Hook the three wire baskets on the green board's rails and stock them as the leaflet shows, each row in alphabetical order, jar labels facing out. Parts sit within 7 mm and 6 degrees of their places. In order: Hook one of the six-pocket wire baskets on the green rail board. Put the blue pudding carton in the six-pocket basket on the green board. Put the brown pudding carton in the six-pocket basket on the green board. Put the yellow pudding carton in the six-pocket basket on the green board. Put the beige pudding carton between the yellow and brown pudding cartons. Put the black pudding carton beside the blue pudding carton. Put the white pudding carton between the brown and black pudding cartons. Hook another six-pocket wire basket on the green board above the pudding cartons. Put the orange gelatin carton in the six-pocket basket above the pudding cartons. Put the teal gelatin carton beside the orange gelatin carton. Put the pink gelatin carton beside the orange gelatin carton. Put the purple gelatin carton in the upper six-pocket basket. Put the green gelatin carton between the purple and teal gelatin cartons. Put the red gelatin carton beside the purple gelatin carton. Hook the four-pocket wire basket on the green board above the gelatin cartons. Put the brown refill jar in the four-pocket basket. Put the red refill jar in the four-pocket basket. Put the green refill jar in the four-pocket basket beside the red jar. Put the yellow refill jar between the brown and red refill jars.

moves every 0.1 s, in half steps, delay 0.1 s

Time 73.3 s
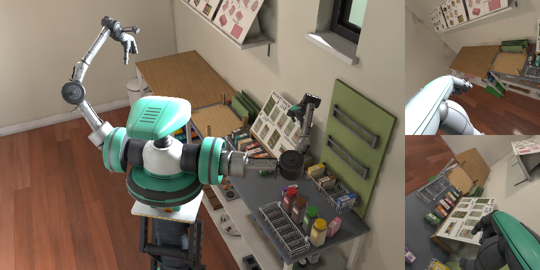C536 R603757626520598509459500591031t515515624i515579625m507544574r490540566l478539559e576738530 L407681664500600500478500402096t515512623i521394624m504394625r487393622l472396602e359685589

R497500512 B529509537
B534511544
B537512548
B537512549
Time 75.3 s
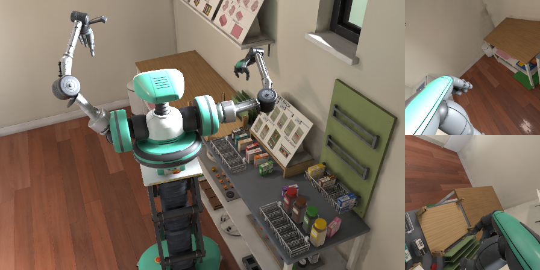C536 R544757749514598517421501561031t515515624i515579625m507544574r490540566l478539559e567738651 L354682690500600500527500404096t515512623i521394624m504394625r487393622l472396602e347685600

B514498515
hold
hold
hold
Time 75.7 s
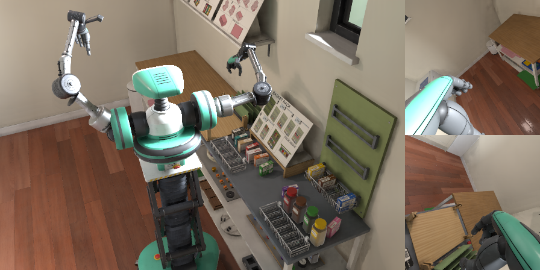C536 R536757762513598517418501557031t515515624i515579625m507544574r490540566l478539559e564738664 L348682693500600499532499405096t515512623i521394624m504394625r487393622l472396602e347685601

hold
hold
hold
hold
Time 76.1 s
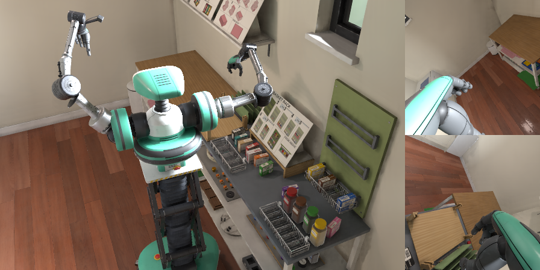C536 R537757759513598518418500557031t515515624i515579625m507544574r490540566l478539559e564738664 L349681690500600500532500405096t515512623i521394624m504394625r487393622l472396602e347685601

hold
hold
R505516489500494502500t500499500i501501500
R508540483498488502500t500493500i501507500
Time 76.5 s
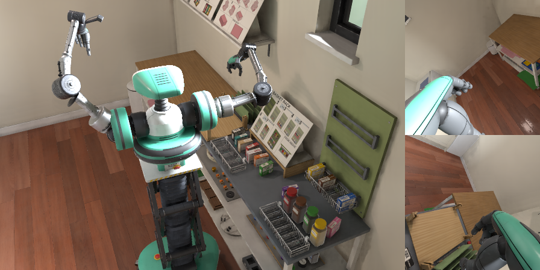C536 R537757760513598518418501557031t515515624i515579625m507544574r490540566l478539559e564738664 L349681692500600500532500405096t515512623i521394624m504394625r487393622l472396602e347685601

R513564477496480502500t500488500i500512500
R515578474496476502500t500484500i500516500
R518590468494472503500t500483500i500516500
R518594464494470503500t500486499i500512499
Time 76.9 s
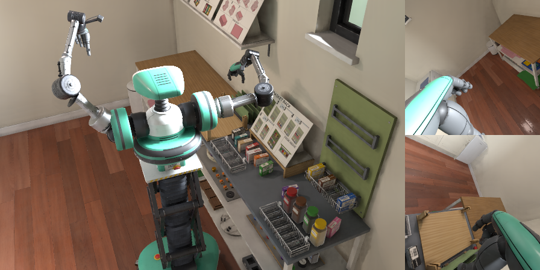C536 R539769756510598517411501545049t515504624i515591625m507544574r490540566l478539559e565735658 L349681691500600500532500405096t515512623i521394624m504394625r487393622l472396602e347685601

R518596462494468503500i500506499
R518598462492470503500
R516600464492470501500
R516600466492468501500
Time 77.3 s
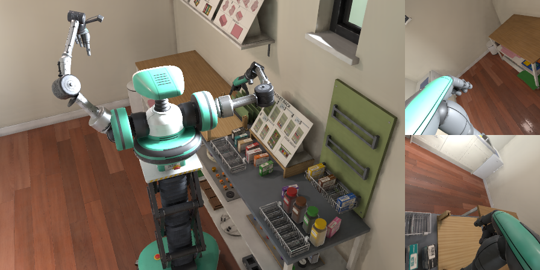C536 R542790748504599514403500524068t515490624i515603625m507544574r490540566l478539559e566735656 L349681691500600500532500405096t515512623i521394624m504394625r487393622l472396602e347685601

R516598466492468501500
R516598464492468501500
R516598464494470499500
R516598462494470499500
